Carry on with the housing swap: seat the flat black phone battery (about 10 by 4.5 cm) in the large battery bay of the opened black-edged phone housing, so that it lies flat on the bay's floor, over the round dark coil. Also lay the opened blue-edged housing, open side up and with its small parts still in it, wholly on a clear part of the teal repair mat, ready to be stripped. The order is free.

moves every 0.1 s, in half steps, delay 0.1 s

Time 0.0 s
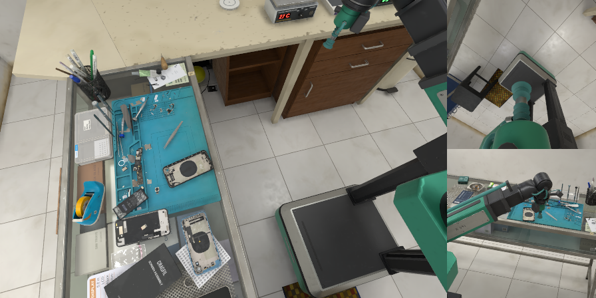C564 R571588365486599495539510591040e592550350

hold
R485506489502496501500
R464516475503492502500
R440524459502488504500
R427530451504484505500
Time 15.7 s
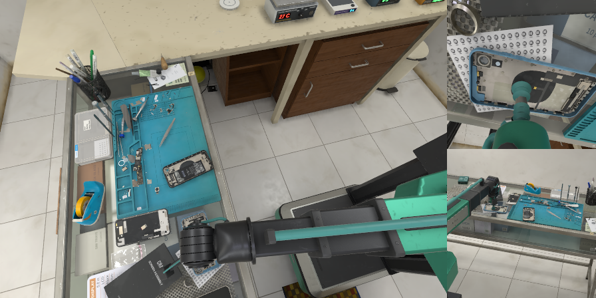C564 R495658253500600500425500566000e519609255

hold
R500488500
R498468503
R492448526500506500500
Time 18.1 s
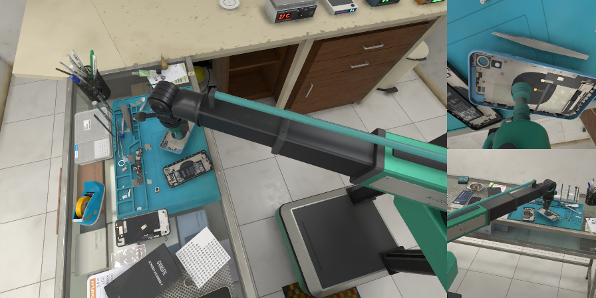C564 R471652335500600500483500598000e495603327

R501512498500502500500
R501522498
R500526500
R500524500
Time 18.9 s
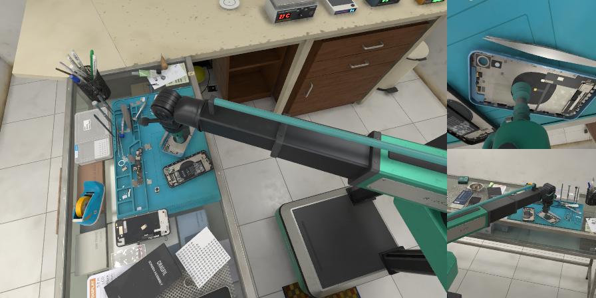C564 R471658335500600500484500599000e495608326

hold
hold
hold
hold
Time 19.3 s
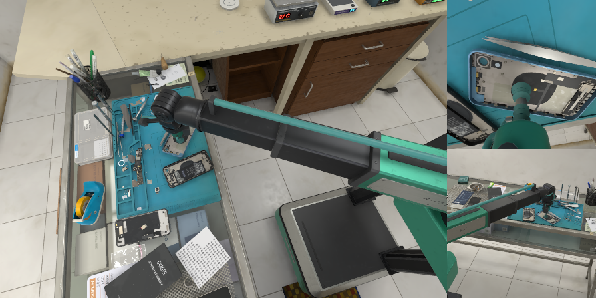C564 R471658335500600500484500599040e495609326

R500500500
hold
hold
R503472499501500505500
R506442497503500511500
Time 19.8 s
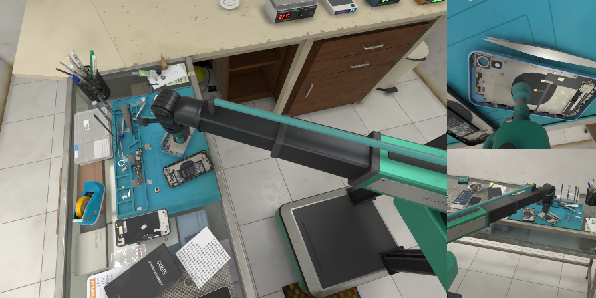C564 R471656335499600501484499599040e496607326

R520418493506500517500
R535410488509500521500
R549410482508500526500
R556418479508500526500
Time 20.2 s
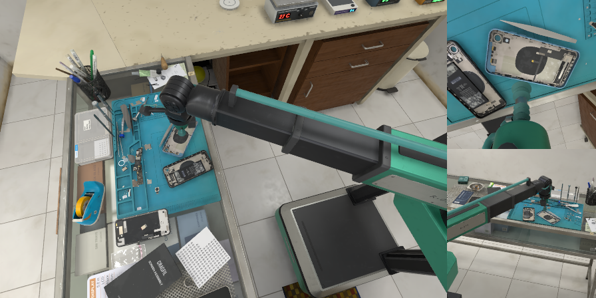C564 R478638332484598506484492598040e510591321

R552430481508500523500
R543444485508500518500
R526466492505500512500
hold
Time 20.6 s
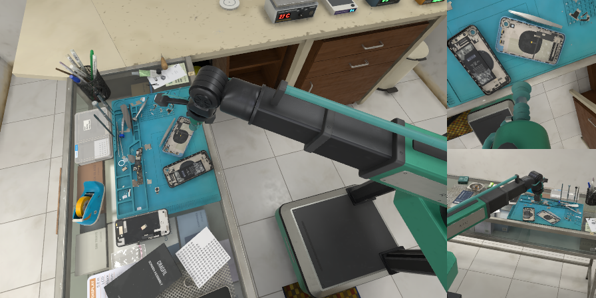C564 R487626329470595511486484598040e525583316

hold
hold
hold
hold
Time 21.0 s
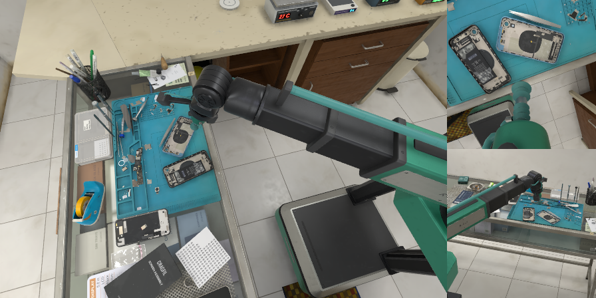C564 R487626329470595511486485598040e525583316

hold
hold
hold
hold
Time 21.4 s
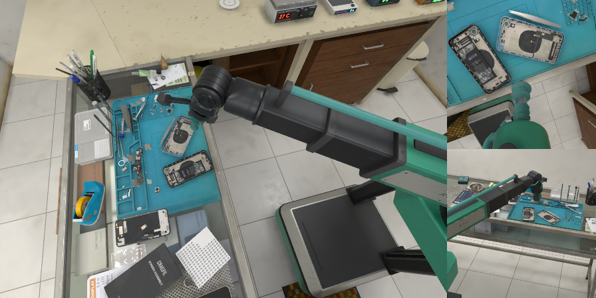C564 R487626329470595511486485598040e525583316

hold
hold
hold
hold
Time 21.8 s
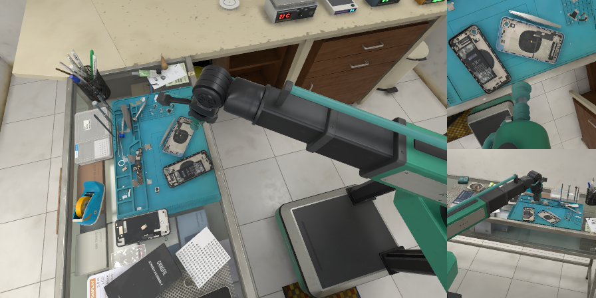C564 R487626329470595511486485598040e525583316

done
